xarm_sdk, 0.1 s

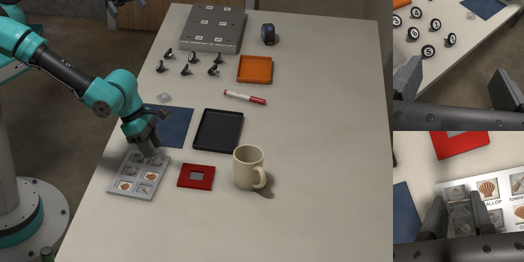R 861 -56 60, 48 10 -87, 32 -95 6, 34. L 393 399 147, 84 -37 -41, -42 -91 -4, 94. Camera 1752 -1112 1149, -46 65 -60, 81 59 1
right.set_servo_cartesian([860.6, -56.0, 59.9, 176.0, -29.2, 20.4])
right.set_gripper_position(304)
left.set_servo_cartesian([392.8, 399.1, 146.6, -174.9, -65.9, -29.3])
left.set_gripper_position(850)

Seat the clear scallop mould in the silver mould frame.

right.set_servo_cartesian([889.5, -88.3, 54.7, 175.4, -29.3, 22.4])
right.set_gripper_position(0)
left.set_servo_cartesian([392.8, 399.1, 146.5, -174.9, -65.9, -29.3])
